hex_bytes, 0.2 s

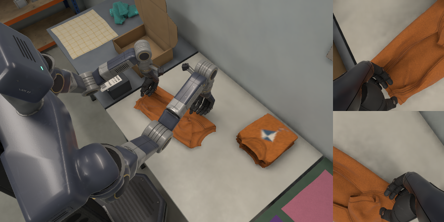R 40 971 631, -45 77 -46, 54 64 55, 26, tips 15 26 125, 21 67 125, 4 68 125, -13 68 121, -27 70 109. L -179 978 741, -45 77 -45, -55 -64 -54, 26, tips 15 -26 124, 21 -67 125, 4 -67 125, -13 -68 122, -28 -70 110. Base. Camera 1046, -7 83 55, 100 8 0

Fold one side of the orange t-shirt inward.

8237E87FB7BC7A476D7688007498008008B88008008B18008008988078008B78007D78437B88A17D78367ED80187F80080078080080078180080078080080C781800800800800
